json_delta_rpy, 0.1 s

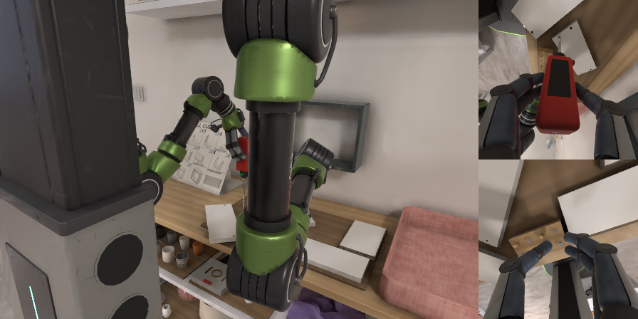R 428 -111 875, 9 -3 -100, -24 -97 1, 18, tips 0 -18 146, 12 17 146, -12 17 147. L 475 85 1040, 2 -42 -91, 100 8 -1, 35, tips 0 26 145, 12 -26 146, -12 -27 146. Base. Camera -293 -414 1314, 79 54 -30, 57 -82 1

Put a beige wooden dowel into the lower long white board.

{"right": {"position": {"x": -0.7, "y": 4.5, "z": -0.4}, "rotation": {"roll": 0.3, "pitch": 0.6, "yaw": 0.2}, "grip": 0.15}, "left": {"grip": 0.16}}
